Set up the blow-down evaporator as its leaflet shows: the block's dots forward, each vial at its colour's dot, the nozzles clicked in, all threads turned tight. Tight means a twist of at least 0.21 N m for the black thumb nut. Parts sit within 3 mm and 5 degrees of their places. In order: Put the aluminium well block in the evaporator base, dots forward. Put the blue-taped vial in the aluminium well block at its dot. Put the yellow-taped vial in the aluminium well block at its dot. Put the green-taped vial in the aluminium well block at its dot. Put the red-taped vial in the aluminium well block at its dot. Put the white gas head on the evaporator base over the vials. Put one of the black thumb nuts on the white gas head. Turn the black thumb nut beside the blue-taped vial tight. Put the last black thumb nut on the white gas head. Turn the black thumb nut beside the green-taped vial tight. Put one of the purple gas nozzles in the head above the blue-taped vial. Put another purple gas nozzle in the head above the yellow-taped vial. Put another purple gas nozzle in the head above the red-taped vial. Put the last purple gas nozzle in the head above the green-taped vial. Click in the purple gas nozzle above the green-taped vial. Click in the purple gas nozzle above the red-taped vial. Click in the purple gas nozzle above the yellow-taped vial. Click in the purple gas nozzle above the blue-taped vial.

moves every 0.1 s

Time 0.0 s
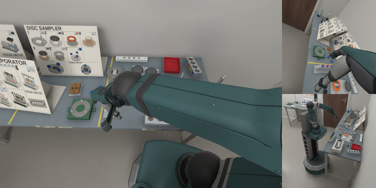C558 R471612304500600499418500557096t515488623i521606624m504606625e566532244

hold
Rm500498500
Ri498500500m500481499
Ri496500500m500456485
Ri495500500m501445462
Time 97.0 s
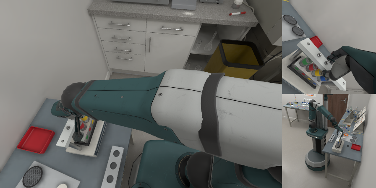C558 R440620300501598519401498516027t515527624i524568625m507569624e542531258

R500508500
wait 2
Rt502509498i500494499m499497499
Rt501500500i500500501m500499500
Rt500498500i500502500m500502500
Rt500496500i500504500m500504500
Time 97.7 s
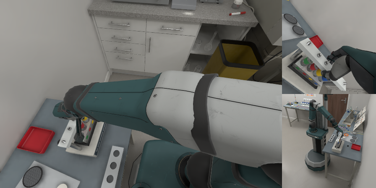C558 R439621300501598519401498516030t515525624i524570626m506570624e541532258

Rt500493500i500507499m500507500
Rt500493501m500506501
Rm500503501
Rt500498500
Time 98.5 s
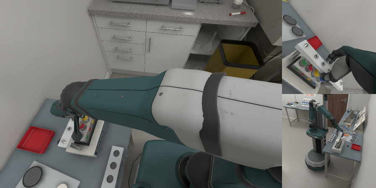C558 R439617300501598519401498516044t515518624i524577625m506577625e543531257

R491477522504499500500
R486488536506499500500
R483497547508498499500
R484500551509498499500
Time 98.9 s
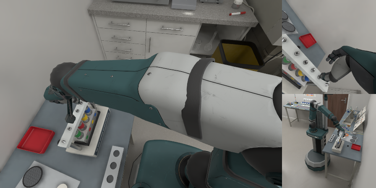C558 R434610313501596527401498514044t515518624i524577625m506577625e537532261

R488500552509498499500
R491500553509499499500
R492500554509499498500
R494500554509499498500
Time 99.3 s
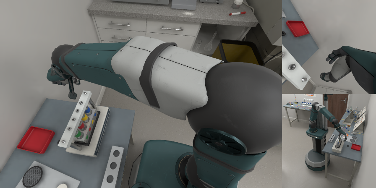C558 R429610336503592538401498511044t515518624i524577625m506577625e528536269

R496500550508499498500
R499499543507499499500
R500499533506499499500
R501500521
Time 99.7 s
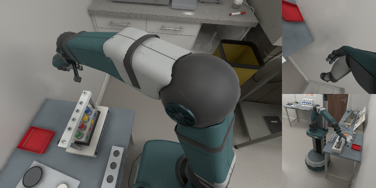C558 R427610354505588547400500510044t515518624i524577625m506577625e522540277

R501500510502500500500
R501499504
hold
hold
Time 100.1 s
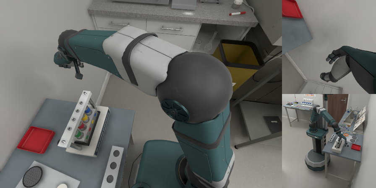C558 R428610357505587549400500510044t515518624i524577625m506577625e521541278

hold
B498500500
B492500501
B484500502
B475500503
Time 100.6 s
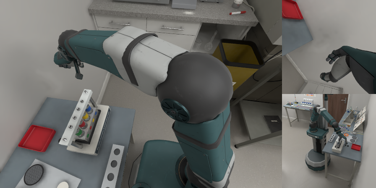C559 R428610356505587549400500510044t515518624i524577625m506577625e521541278

B467500504
B459500504
B452500505
B446500506
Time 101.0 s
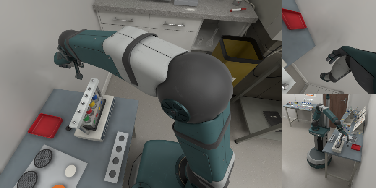C558 R427610356505587549400500510044t515518624i524577625m506577625e521541278

B440500507
B436499507
B432499507
B429500506
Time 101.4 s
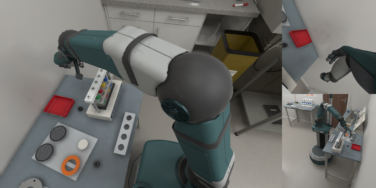C558 R428610357505587549400500510044t515518624i524577625m506577625e521541278

B427500505
B428499508
B428499508
B429500506
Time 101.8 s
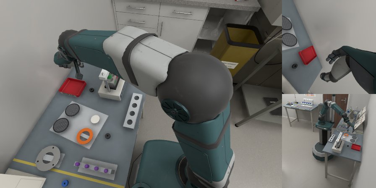C558 R428610357505587549400500510044t515518624i524577625m506577625e521541278

B432500505
B436499507
B441499507
B446500504
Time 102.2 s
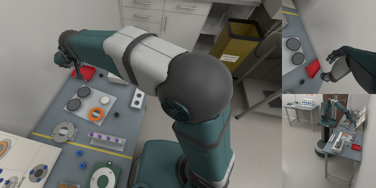C558 R428610357505587549400500510044t515518624i524577625m506577625e522541278

B452500503
B459500504
B467500504
B476500503
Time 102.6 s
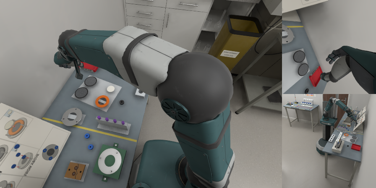C558 R428610357505587549400500510044t515518624i524577625m506577625e522541279

B484500502
B493500501
hold
hold
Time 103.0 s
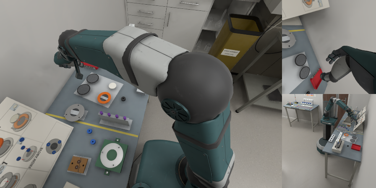C558 R428610357505587549400500510044t515518624i524577625m506577625e521541278

hold
R500500499
hold
hold
hold
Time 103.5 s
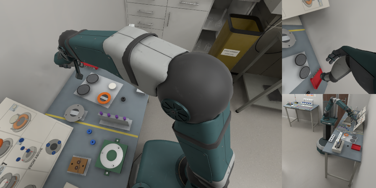C558 R428610357505587549400500510044t515518624i524577625m506577625e521541278

R501506508500502500500
R502513517499504500500
R504523528498506500500
R505529535498507501500
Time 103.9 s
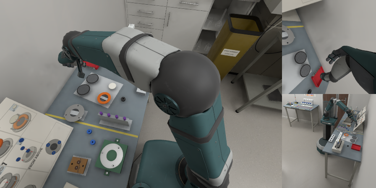C558 R428615363507588547401500514044t515518624i524577625m506577625e519543282

R507532540498508501500
R509532542498508501500
R511532542498508501500
R512532542498508501500
